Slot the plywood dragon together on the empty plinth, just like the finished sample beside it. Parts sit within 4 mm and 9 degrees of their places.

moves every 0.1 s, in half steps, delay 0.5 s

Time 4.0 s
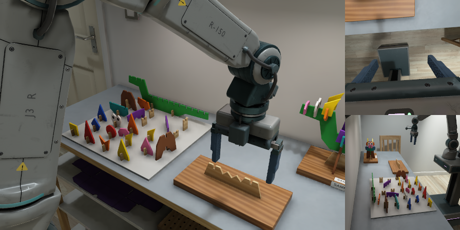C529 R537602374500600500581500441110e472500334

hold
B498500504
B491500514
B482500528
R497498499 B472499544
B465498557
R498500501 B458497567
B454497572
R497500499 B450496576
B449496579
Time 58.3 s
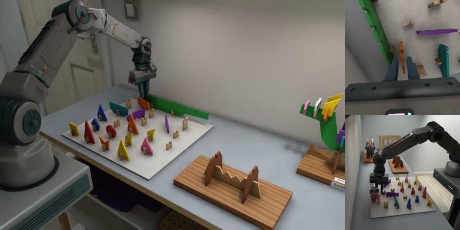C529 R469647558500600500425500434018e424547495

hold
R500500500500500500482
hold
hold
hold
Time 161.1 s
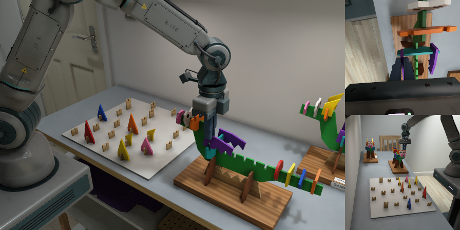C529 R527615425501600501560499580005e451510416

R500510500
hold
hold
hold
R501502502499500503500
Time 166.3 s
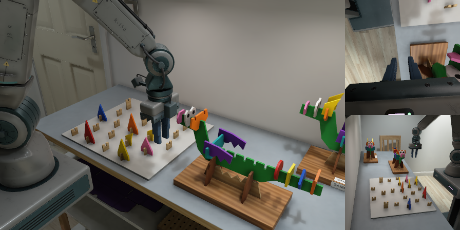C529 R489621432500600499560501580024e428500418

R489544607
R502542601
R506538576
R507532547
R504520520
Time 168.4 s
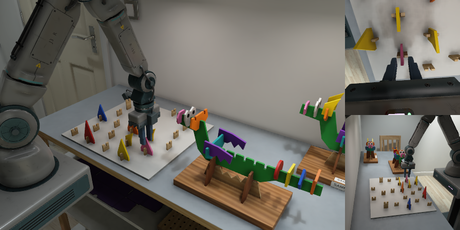C529 R477651473499600500560501580024e448514444

R500500500
hold
hold
hold
hold
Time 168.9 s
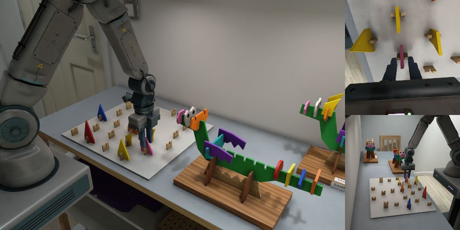C529 R477652473499600500560501580024e449514444

hold
R500482500
R500464500
R500452500
R500448500
R500446500
R500446496
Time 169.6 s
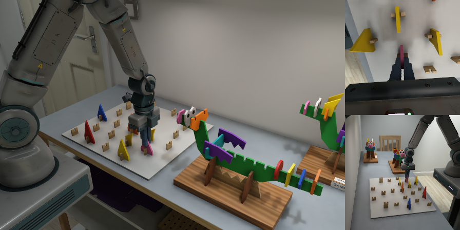C529 R477652473499600500560501580005e448514444

R502448480500504500500
R506448458500508500500
R515452433500520500500
R525458415500532500500
R534464407500540500500
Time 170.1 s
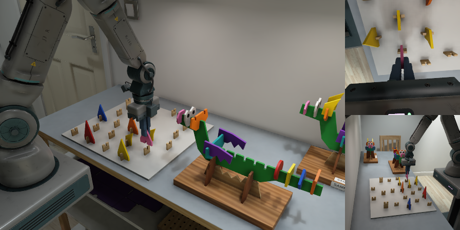C529 R477639473499600500560500580005e440507437

R541466407498542501500
R547466411498540501500
R555466414500540500500
R561464418500540500500
R564466421500542500500
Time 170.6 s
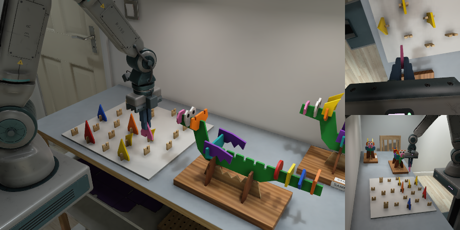C529 R481627458500600501573500569005e431502426

R569468427497542499500
R573468432497540499500
R578468438500540500500
R582470443500540500500
R587472448500542500500
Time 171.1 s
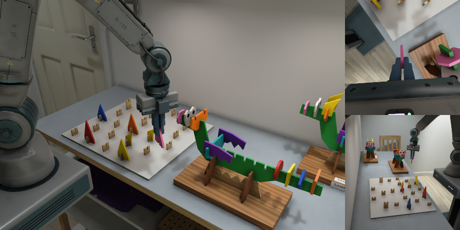C529 R494618436499600501592501539005e431501420

R589474453499542498500
R592478461499540498500
R594480466500540500500
R597486474500540500500
R599492477499542498500
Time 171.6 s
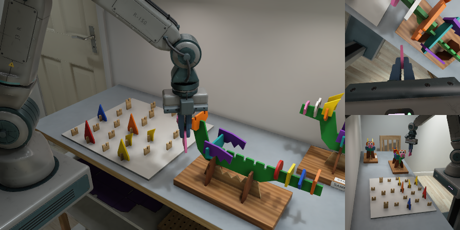C529 R514610420499600500600501503005e441505418

R599500488499540498500
R597510493500540500500
R592530502500534500500
R583546506499528498500
R556552509
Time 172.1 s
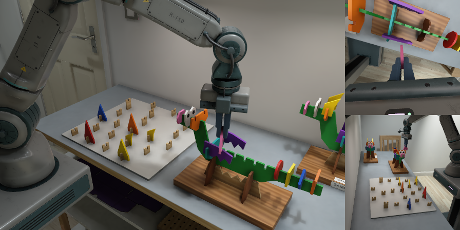C529 R538605411499600500594501467005e459515418

R528546505501506497500
R509528501
hold
hold
hold
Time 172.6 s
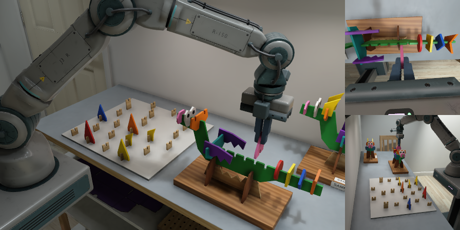C529 R561612411499600500580501440005e477533419

hold
hold
R501506502498500501500
R502512504499500503500
R503518503
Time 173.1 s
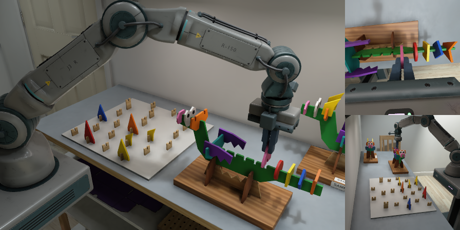C529 R563617411500600501580500440005e478535419

R502518499
R499516498
R500514500
R500508500501500502500
R500506500
hold
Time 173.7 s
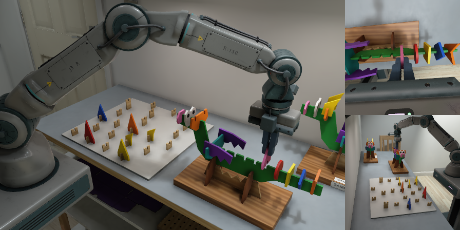C529 R564620411499600500580501440005e480537419

hold
R500504500
R500506500499500498500
R498510501
R498514501
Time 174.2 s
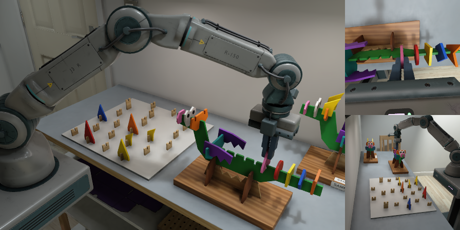C529 R564621411498600500580502440005e480538419

R500516500
R500518500
R500518500
R500518500
hold
hold
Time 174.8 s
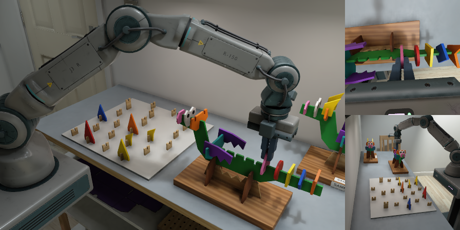C529 R563623411499600500580501440005e480538419

hold
R500502500
R500500500502500499500
hold
R500500500500500500510
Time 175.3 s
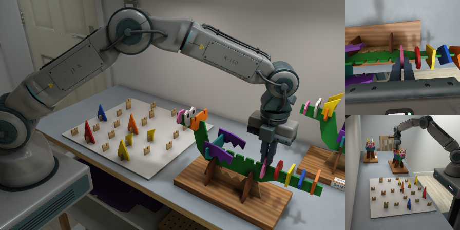C529 R563626411499600500580501440005e481539419

hold
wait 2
R497496499
R497484499
R499468498
R500450500
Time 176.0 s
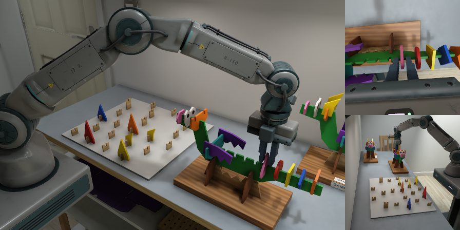C529 R564626411499600500580501440015e481539419

R497442499
R483448496
R465460493500506500500
R440476493500518500500e452442514
R422488496500532500509
R412500503500538500500
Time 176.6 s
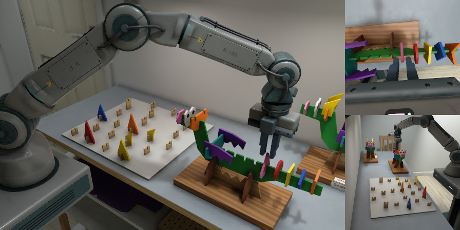C529 R563617411499600500580501440015e479536419

R407506507500540500500
R404512515500540500500
R402514520500540500500
R401518527501540502500
R401520529499540503500
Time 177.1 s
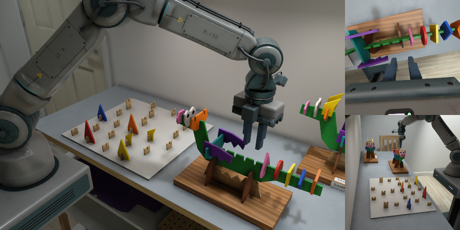C529 R548611410500600500567500426024e466522421

R402522535498540501500
R400522540500540500500
R400524545500540500500
R401524549501540502500
R404526554501540502500
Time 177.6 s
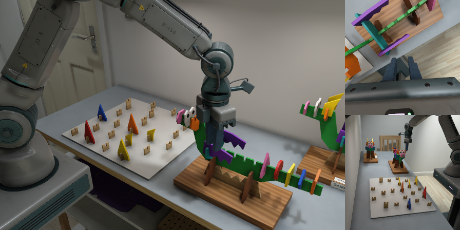C529 R523615415500600500537500407024e449509425

R403526559500538500500
R407526562498538501500
R408526565501540502500
R412526568501540502500
R413526572500540500500
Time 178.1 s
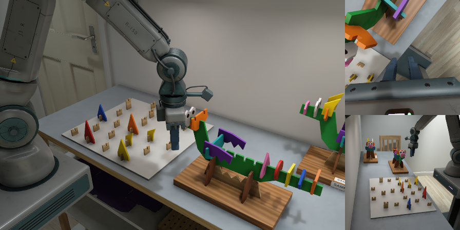C529 R498622427500600500502500400024e433502428

R420526578500540500500
R426526582500540500500
R432528581501540502500
R442528579501536502500
R459530561500524500500
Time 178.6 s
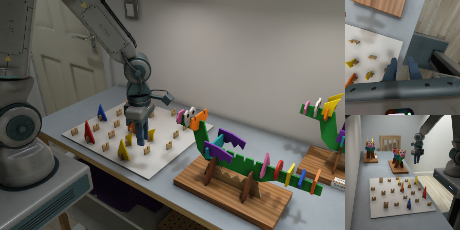C529 R474628443500600499468499405024e422500430

R477528542
R491518519
hold
R500498500
hold
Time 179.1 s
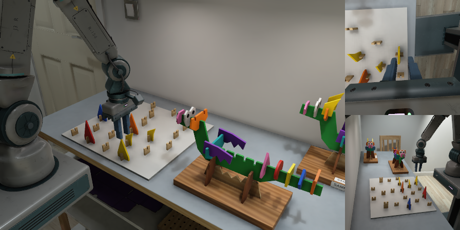C529 R458635462500600498441499419024e419501440

R500502500
R501514502503500501500
R499528503
R501540502502500499500
R500544500
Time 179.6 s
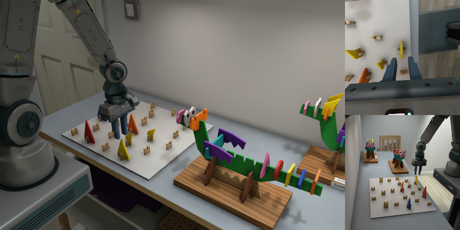C529 R457638465500600499440499420024e419502443

R500538500
R500528500
R500514500
hold
hold
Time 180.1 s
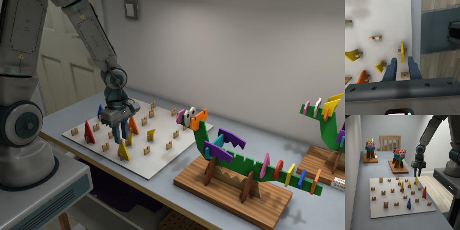C529 R457645465500600500440500420024e425506448

R500498500500500500476
hold
hold
hold
hold
hold
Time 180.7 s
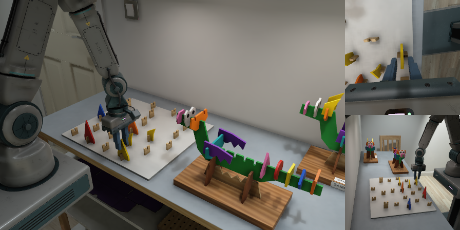C529 R457649465500600500440500420024e428508451

R500484500
R500466500
R500452500
R500448500
R500446500
R500446496
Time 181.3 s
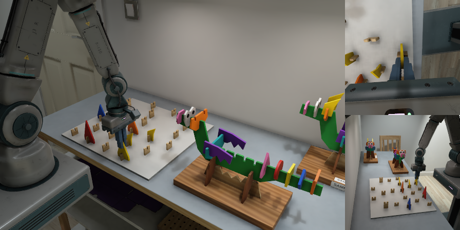C529 R457648465500600500440500420005e427507450

R509448481500498500500
R524448464500492500500
R542454445500480500500
R555458431500468500500
R566464426500460500500
